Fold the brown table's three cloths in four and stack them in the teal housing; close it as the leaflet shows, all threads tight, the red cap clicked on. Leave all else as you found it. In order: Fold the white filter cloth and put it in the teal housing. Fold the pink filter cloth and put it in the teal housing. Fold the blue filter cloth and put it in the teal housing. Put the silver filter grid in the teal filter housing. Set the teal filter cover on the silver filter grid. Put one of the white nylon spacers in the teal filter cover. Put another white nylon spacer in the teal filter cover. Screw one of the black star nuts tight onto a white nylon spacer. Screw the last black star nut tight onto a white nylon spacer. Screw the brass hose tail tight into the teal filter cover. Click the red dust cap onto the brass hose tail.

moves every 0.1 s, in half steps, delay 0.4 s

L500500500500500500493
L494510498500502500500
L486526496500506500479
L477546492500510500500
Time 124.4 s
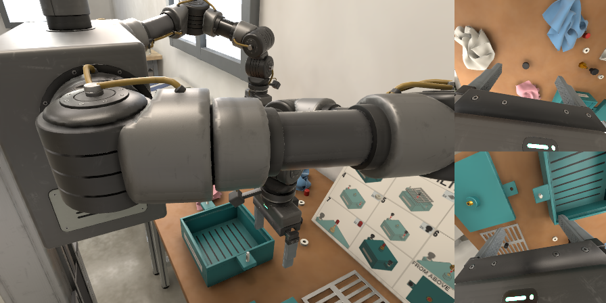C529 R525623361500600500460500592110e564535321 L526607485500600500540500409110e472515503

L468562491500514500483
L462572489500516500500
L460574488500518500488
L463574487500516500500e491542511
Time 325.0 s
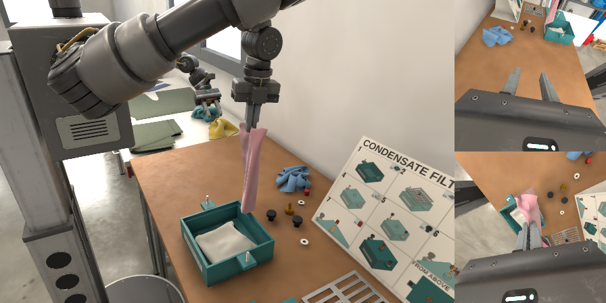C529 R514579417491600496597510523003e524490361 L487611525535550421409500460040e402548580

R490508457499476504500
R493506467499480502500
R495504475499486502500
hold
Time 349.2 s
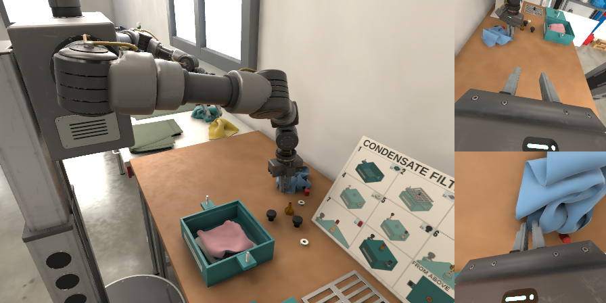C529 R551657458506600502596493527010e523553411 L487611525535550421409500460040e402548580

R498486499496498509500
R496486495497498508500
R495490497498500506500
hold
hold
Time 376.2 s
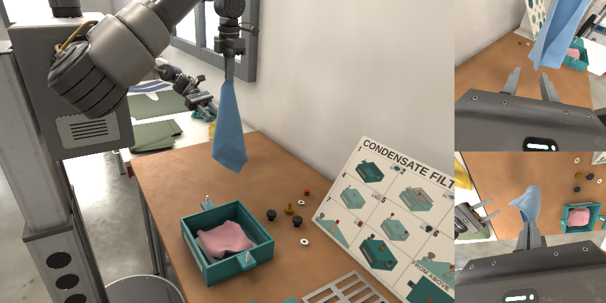C529 R501562480500600500555500417002e502480418 L487608512563540433428500431040e388554580

hold
hold
hold
hold
hold
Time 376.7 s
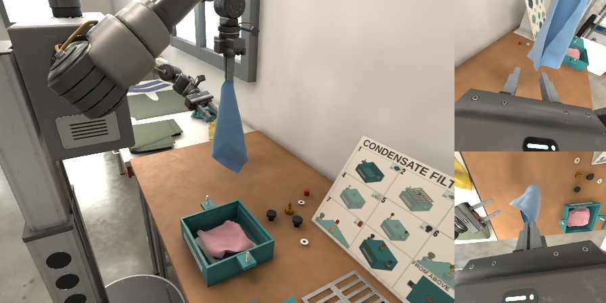C529 R501562480500600500555500417002e502480418 L487608512563540433428500431040e388554580

hold
hold
hold
hold
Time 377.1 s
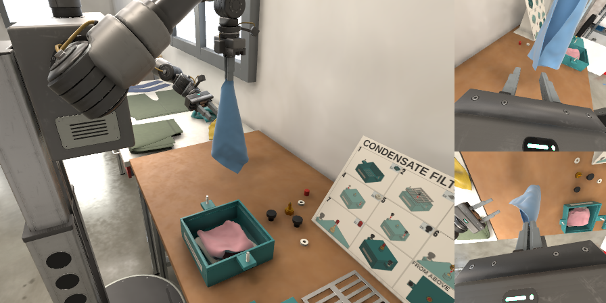C529 R501562480500600500555500417002e502480418 L487608512563540433428500431040e388554580

hold
hold
hold
hold
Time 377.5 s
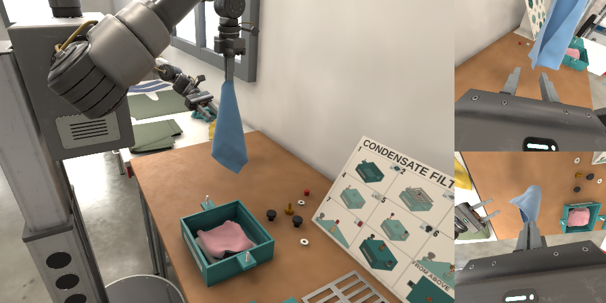C529 R501562480500600500555500417002e502480418 L487608512563540433428500431040e388554580

hold
hold
hold
hold
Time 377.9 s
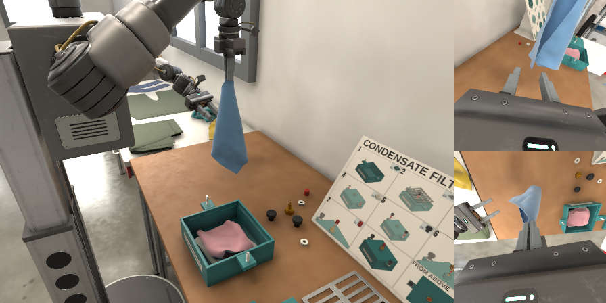C529 R501562480500600500555500417002e502480418 L487608512563540433428500431040e388554580

hold
hold
hold
hold
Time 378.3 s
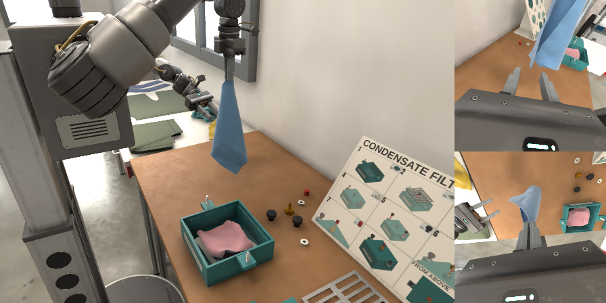C529 R501562480500600500555500417002e502480418 L487608512563540433428500431040e388554580

hold
hold
hold
hold
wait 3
